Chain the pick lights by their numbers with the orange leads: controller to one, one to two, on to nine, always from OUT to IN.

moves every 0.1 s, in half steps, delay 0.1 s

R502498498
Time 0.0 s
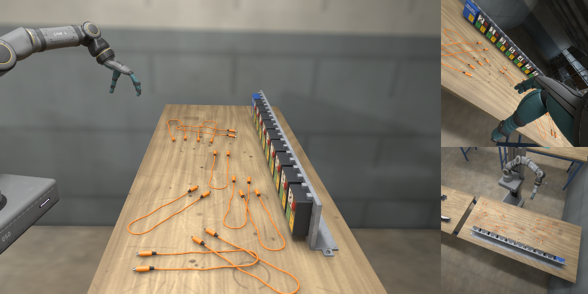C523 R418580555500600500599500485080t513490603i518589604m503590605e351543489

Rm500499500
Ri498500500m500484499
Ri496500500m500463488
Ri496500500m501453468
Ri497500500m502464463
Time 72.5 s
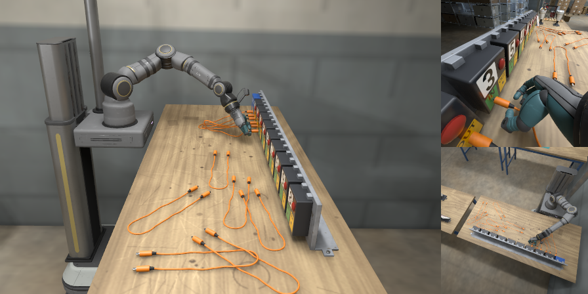C523 R534631595561578517497524403011t514521591i515552592m505537561e441565651

R498502504502498516500t501505500i501495500
R496502504500498516500i500495500
Rt500503500i500495500
Rt500503500i501495500
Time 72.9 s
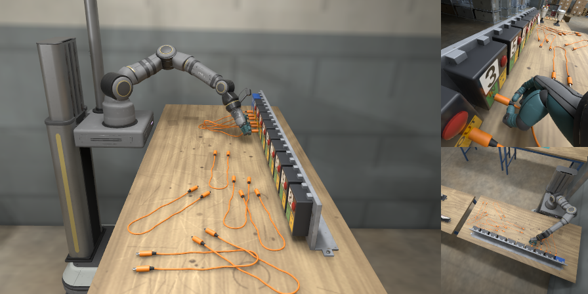C523 R534632596553583518496524403003t515526591i516546592m505537563e442566650

Rt500503500
Rt500504500i500499500
Rt500502499i500498499m500500499
Rt500504497i500495497m500500497
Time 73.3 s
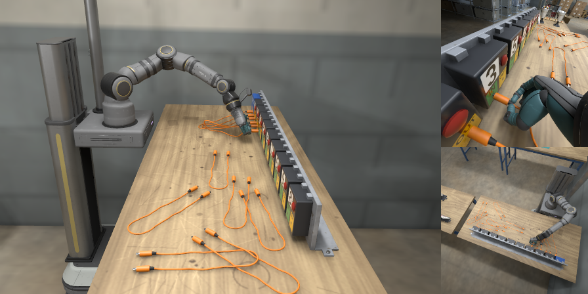C523 R534632596553583518496524403000t515528591i516544592m505537563e442566650

Ri501495497
Rt500504498m500500497
Rm500500497
R500500500
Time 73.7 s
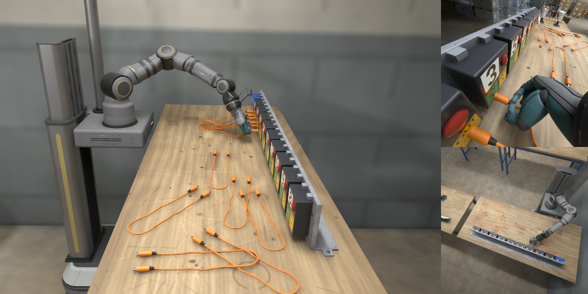C523 R534632596553583518496524403000t515529590i516543592m506537559e442566650

R502500502m500500497
hold
hold
hold
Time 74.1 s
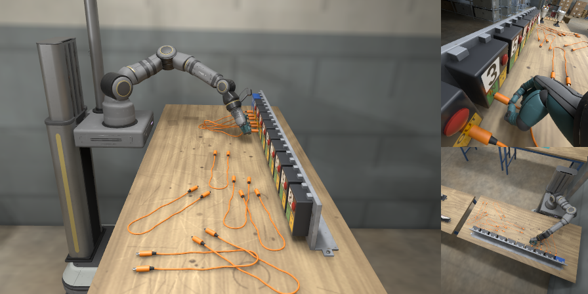C523 R534632596553583518496524403000t515529590i516543592m506537556e442566650

R502498496500496504500t501506498i501494497m500500498
R502494494500492508500t501507497i501493496
R508494496
R514496500500496504500m500501498
R520500504
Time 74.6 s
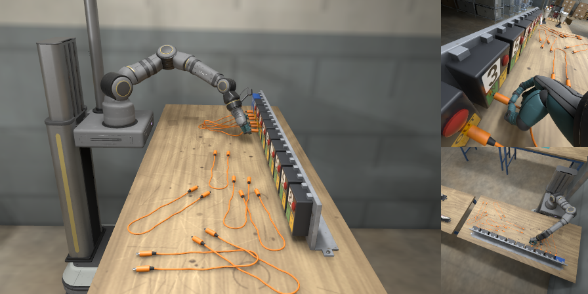C523 R534631596549585520498524403000t515529590i517544592m506537554e443566649

R524500506
hold
hold
hold
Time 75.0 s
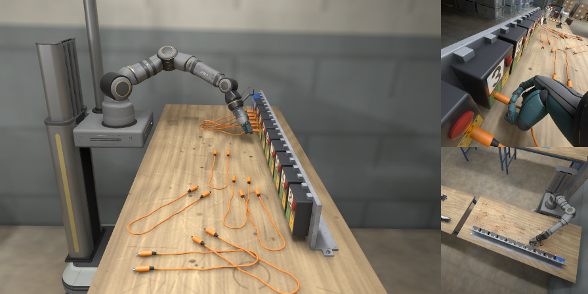C523 R535631596548585520498524403000t514530590i517544592m506538553e444567648

hold
R508498502
R502498498
R500498498
hold
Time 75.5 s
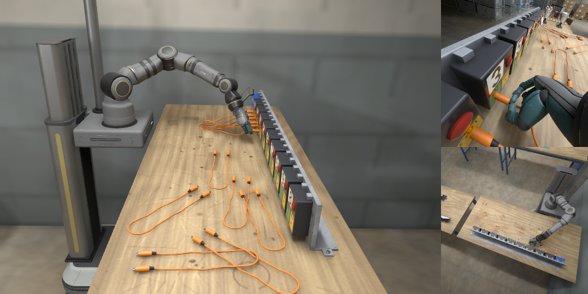C523 R535631596549585520498524403000t514530590i517544592m506538553e443566648

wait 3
Rt501504498i500494496m500500501
R498494500t500497501i499503499m500499504
R488480498500498500500t499489502i498514500m500500506
R472464496500494500500t499488500i497519499m500499508
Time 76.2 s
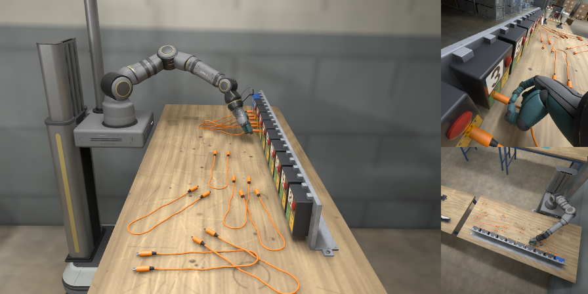C523 R534630596549585520499524403003t515526591i517548592m506537556e443565648

R444452485500480498500t499489500i497517500m500499506
R422450471498462496500i497509500
R423470455498448494500i498503500
R439490443498440492500
